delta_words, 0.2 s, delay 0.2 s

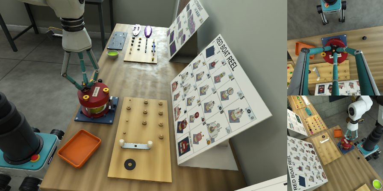R -182 405 485, 0 100 0, 67 0 74, 17, tips 0 -24 199, 9 6 200, -8 6 200. Base. Camera 530, 4 68 73, 100 -6 0

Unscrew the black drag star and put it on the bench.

R left 8 ccw 61 close 15t500505499i488492495m511493495 B500500500
